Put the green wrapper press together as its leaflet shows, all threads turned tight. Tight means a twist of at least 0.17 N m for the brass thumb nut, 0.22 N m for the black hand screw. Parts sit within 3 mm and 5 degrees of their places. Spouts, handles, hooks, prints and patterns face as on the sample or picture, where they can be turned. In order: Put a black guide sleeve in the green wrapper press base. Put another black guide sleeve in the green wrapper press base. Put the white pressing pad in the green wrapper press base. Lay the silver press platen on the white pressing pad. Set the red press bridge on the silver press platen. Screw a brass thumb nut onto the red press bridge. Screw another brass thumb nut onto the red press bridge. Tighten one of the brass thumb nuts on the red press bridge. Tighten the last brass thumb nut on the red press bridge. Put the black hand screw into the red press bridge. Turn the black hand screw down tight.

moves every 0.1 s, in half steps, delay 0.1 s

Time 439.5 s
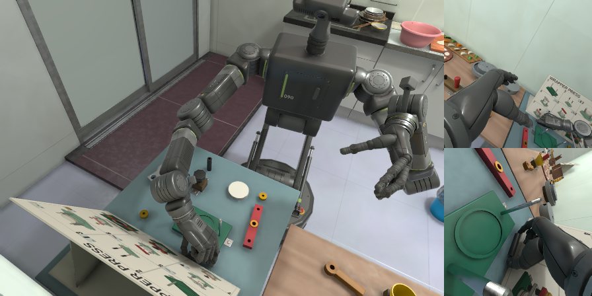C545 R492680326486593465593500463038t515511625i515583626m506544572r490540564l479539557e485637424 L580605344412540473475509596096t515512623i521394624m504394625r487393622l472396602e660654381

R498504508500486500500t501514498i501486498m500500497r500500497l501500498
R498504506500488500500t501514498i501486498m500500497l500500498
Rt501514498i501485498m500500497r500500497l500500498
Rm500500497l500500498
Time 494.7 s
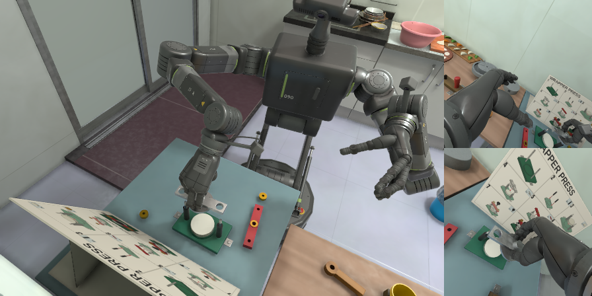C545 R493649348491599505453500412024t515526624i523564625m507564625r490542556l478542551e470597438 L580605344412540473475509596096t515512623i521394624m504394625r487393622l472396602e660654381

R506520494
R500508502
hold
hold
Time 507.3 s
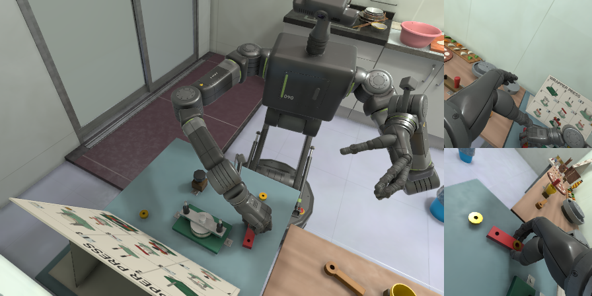C545 R532679351500600500594500466022t515526624i524562625m506563625r490540561l479539555e478627427 L580605344412540473475509596096t515512623i521394624m504394625r487393622l472396602e660654381

R498486502r500500497l500500498
R498472502500502500500
R500452502500512498500r500501498l500501498e490470506
R500440504500524500500
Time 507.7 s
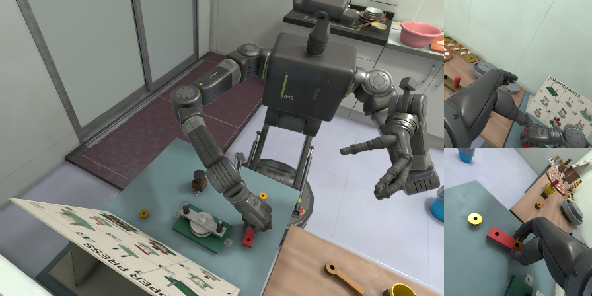C545 R532677351500600500594500466022t515526624i524562625m506563625r491540559l479539553e478627427 L580605344412540473475509596096t515512623i521394624m504394625r487393622l472396602e660654381

R496434502500534500500
R496436504500540500500t503522493r499501499l500501499
R492440502500542500500
R490442502500542500500
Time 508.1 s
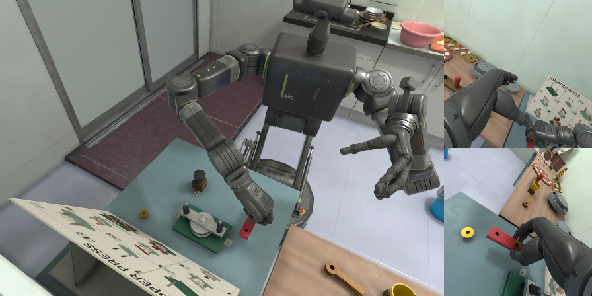C545 R531664351500600500582500443022t515526624i524562625m506563625r490541557l478541552e473617431 L580605344412540473475509596096t515512623i521394624m504394625r487393622l472396602e660654381

R486442500500542500500r500501499l500501499
R484442502500544500500e487450518
R482444501500542500500e489450518
R478446501500542500500e491452518
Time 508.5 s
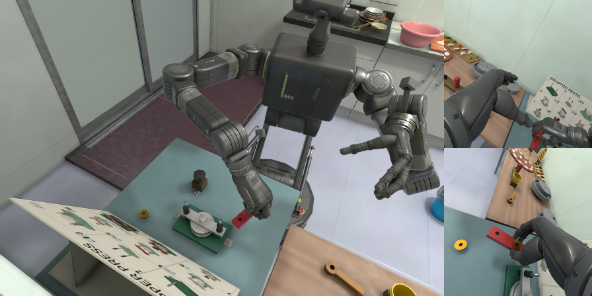C545 R529655351500600500566500425022t515526624i524563625m506563625r490542556l478542551e471611433 L580605344412540473475509596096t515512623i521394624m504394625r487393622l472396602e660654381

R474448499500542500500e494458516
R470450499500544500500e496458516
R466454499500542500500
R462456499500542500500
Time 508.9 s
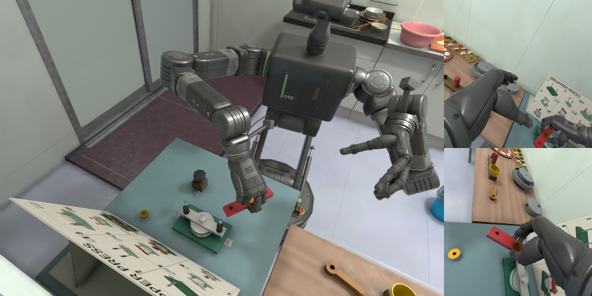C545 R524647350500600500543500410022t515526624i524563625m506563625r490542556l478542551e469602437 L580605344412540473475509596096t515512623i521394624m504394625r487393622l472396602e660654381

R456462499500542500500
R452468499500544500500
R450474499500544500500
R448480499500544500500
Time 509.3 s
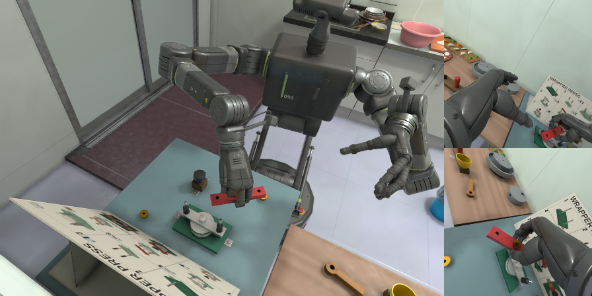C545 R515640350500600500517500401022t515526624i524563625m506563625r490542556l478542551e468597440 L580605344412540473475509596096t515512623i521394624m504394625r487393622l472396602e660654381

R446490498500542502500
R444498496500542502500e500484508
R446506496500542502500
R448512497500542500500
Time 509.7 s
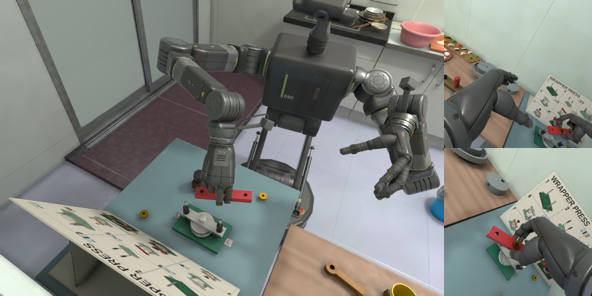C545 R505639349500600500489500401022t515526624i524563625m506563625r490542556l478542551e468594442 L580605344412540473475509596096t515512623i521394624m504394625r487393622l472396602e660654381

R452520499500542500500
R456528499500542500500
R462540499500538500500
R470548499500532500500
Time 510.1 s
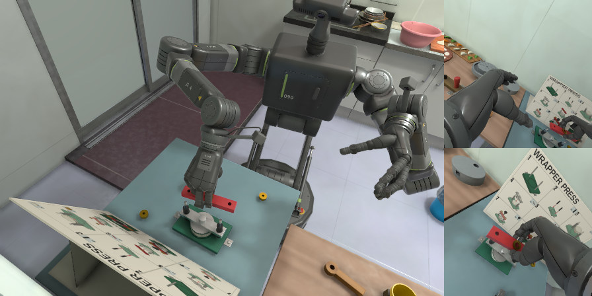C545 R496645348500600500460500408022t515526624i524563625m506563625r490542556l478542551e468595441 L580605344412540473475509596096t515512623i521394624m504394625r487393622l472396602e660654381

R482544501500520500500
R492532502
R500516502500502502500
Re502500498
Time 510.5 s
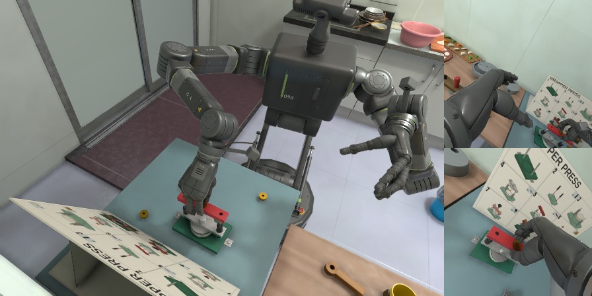C545 R493652348500600500452500412022t515526624i524563625m506563625r490542556l478542551e468598440 L580605344412540473475509596096t515512623i521394624m504394625r487393622l472396602e660654381

hold
hold
hold
R500504502500500498500
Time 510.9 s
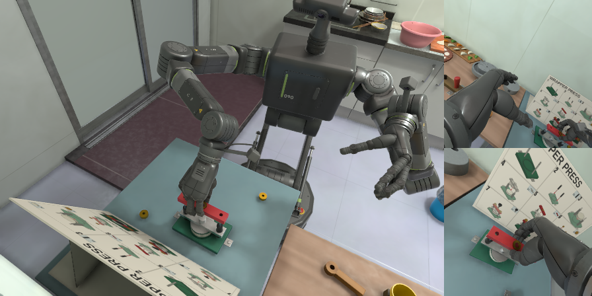C545 R493652348500600500452500412022t515526624i524563625m506563625r490542556l478542551e468597440 L580605344412540473475509596096t515512623i521394624m504394625r487393622l472396602e660654381

R500512502
R500516502
R500512502
R500506502t501522494m500491497r500501499
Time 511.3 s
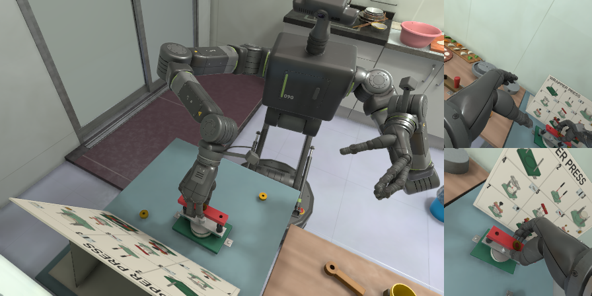C545 R493655348501600500452501412022t515526624i524563625m506563625r490542556l478542551e468599440 L580605344412540473475509596096t515512623i521394624m504394625r487393622l472396602e660654381

hold
hold
hold
R500502502
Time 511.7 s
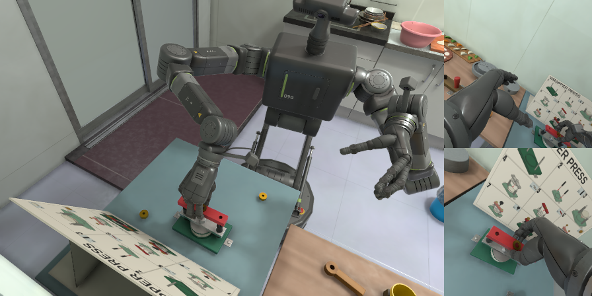C545 R493655348501600500452501412022t515526624i524563625m506563626r490543556l478542551e468599440 L580605344412540473475509596096t515512623i521394624m504394625r487393622l472396602e660654381

R500506502
R500512502500502500500
R500512502
R500512502
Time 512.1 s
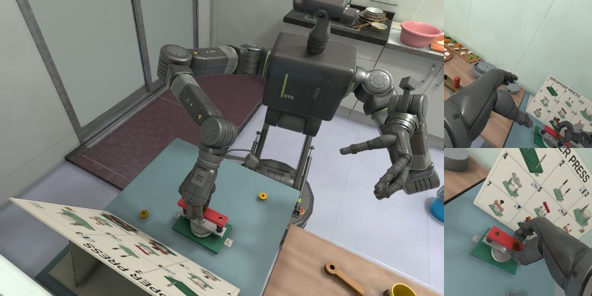C545 R493658348501600500451501413022t515526624i524563625m506563626r490543556l478542551e468600439 L580605344412540473475509596096t515512623i521394624m504394625r487393622l472396602e660654381

R500508502
hold
hold
hold
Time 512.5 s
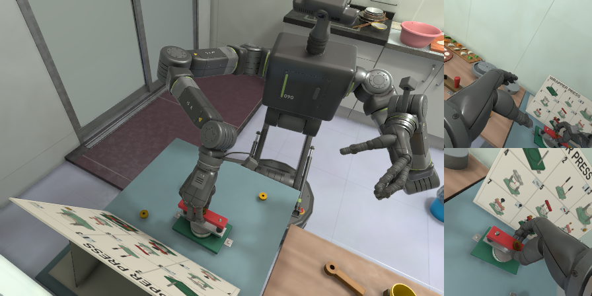C545 R493659348501600500451501413022t515526624i524563625m506563626r490543556l478542551e468601439 L580605344412540473475509596096t515512623i521394624m504394625r487393622l472396602e660654381

R500504502e502498498
R500510500e504500494
R500512500
R500508500
R500504502
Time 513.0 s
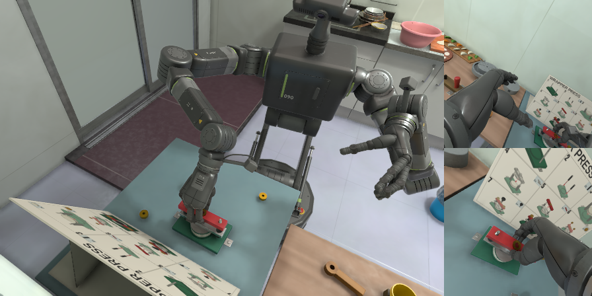C545 R493661347501600500451501413022t515526625i524563625m506563626r490543556l478542551e468601439 L580605344412540473475509596096t515512623i521394624m504394625r487393622l472396602e660654381

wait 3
Rt501512497i499494498m500496498
Rt499500500i500499500m500499500
Rt500499500i500501500m500501500
Rt500499500i500502500m500502500
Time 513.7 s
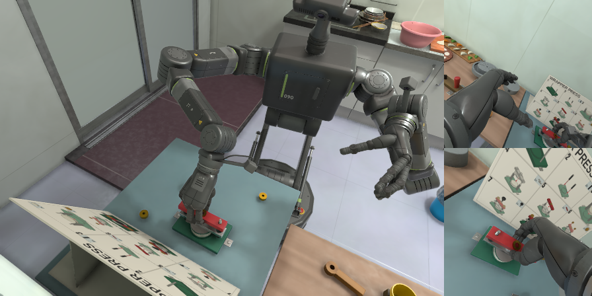C545 R493662347501600500451500413024t515525625i524563626m506563625r490543556l478542551e468601439 L580605344412540473475509596096t515512623i521394624m504394625r487393622l472396602e660654381

Rt500499500i500503500m500503500
Rt500498500i500503500m500503500
Rt500492500i500509500m500509500r500499504l500499503
Rt500493500i500509500m500509500
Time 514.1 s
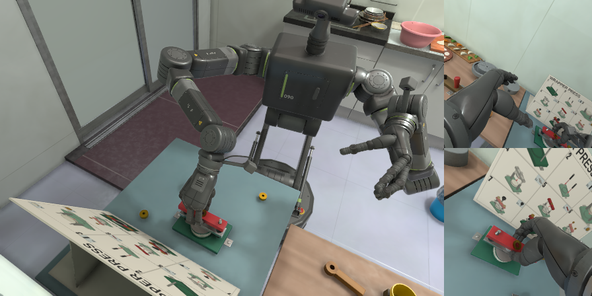C545 R493662347501600500451501413032t515522625i524568626m506568626r490542556l478542551e468601439 L580605344412540473475509596096t515512623i521394624m504394625r487393622l472396602e660654381

R502496502t500497500r500498507l501498506
R502494502r500499504l500499504
R500480502l500500503
R502466504498502500500r500500502l500500502
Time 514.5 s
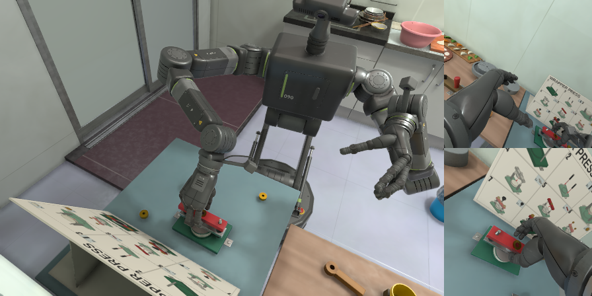C545 R493661348501600500451501413042t515518625i524575626m506575626r490541562l478540557e468601439 L580605344412540473475509596096t515512623i521394624m504394625r487393622l472396602e660654381

R514456514494508496500
R531456529490514492500r500500502
R549468545486520488500r500500502l500500501
R558482556482526485500e489488520
